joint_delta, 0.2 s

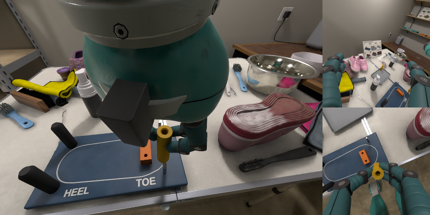R joints 97 29 -85 133 -114 97 54, 294 -21 147, 25 -8 -96, -34 -94 -1, 11, tips 0 -14 145, 12 14 146, -12 15 147. L joints 18 49 44 117 -74 75 -107, 443 357 406, 67 -72 -20, -68 -69 24, 126, tips 0 75 145, 12 -74 147, -12 -74 147. Torso joints 445. Base. Head -6 41. Camera 189 -9 293, 75 -8 -66, -10 -99 0

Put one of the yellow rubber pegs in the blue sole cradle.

R498500501492508497491489t500517492i500487495m500485494 B500500500
